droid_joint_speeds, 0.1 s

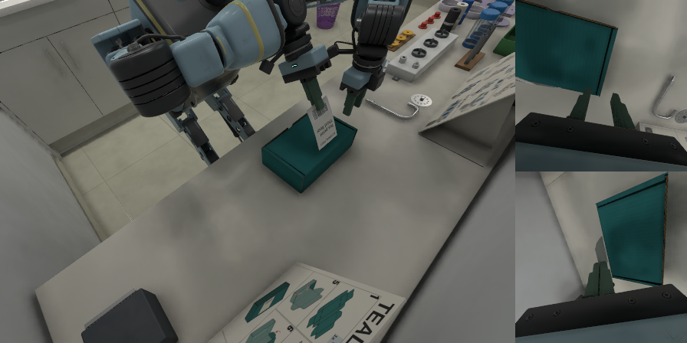R joints 148 16 -90 110 -103 92 5, 518 -9 197, 57 -2 -82, -82 1 -57, 0. L joints 144 25 -98 88 -73 91 62, 556 107 142, -1 1 -100, 0 100 1, 36. Torso joints 266. Base. Camera 773 -435 595, -45 38 -81, 70 71 -5

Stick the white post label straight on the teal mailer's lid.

[-0.11, -0.01, -0.10, 0.06, -0.14, -0.06, 0.09, 1.00, 0.00, 0.01, 0.00, 0.01, 0.00, 0.00, 0.00, 0.67, 0.000, 0.000, 0.000, 0.00]
